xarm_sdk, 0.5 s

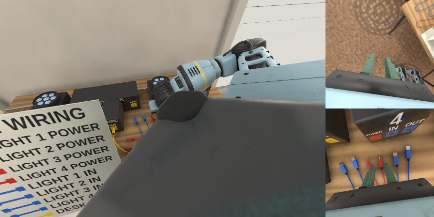R 382 -427 52, 26 -23 -94, -64 -77 1, 27. L 288 570 332, 35 0 -94, -1 -100 0, 30. Base. Head -58 48. Camera 140 -67 564, 36 -57 -74, -85 -53 0
right.set_servo_cartesian([381.6, -427.1, 51.8, 179.5, -20.1, -39.7])
right.set_gripper_position(212)
left.set_servo_cartesian([287.9, 570.2, 332.3, -179.7, -20.2, -0.5])
left.set_gripper_position(234)
base.move(0.0, 0.0, 0.0)
head.move(-57.9, 48.0)

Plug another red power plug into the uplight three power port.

right.set_servo_cartesian([386.1, -431.8, 12.2, 179.9, -20.8, -39.8])
left.set_servo_cartesian([288.0, 570.1, 332.4, -179.7, -20.2, -0.5])
base.move(0.0, -0.1, 0.0)
